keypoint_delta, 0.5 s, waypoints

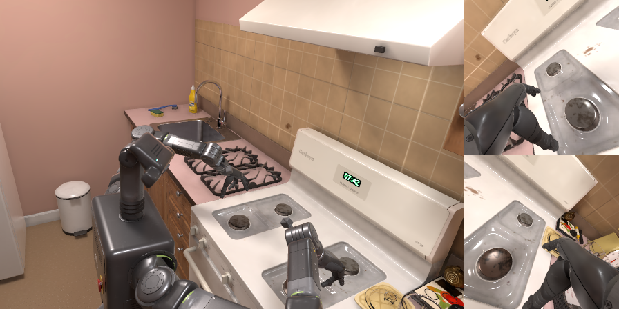R 299 733 733, 0 100 0, 92 0 39, 96, tips 15 -21 120, 22 110 123, 4 113 124, -11 42 110, -27 93 108. L 47 734 1211, 0 100 1, -85 1 -53, 96, tips 15 9 124, 22 -112 122, 4 -114 124, -11 -42 111, -29 -91 109. Base. Camera 1756, 2 42 91, 100 -5 0

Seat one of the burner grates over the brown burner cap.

R499500501501499500501499500t500500500i500502499m500500500r500500500l501500500 L500500501499501500499501500t500500500i500499500r500499500l501499499 B503555500
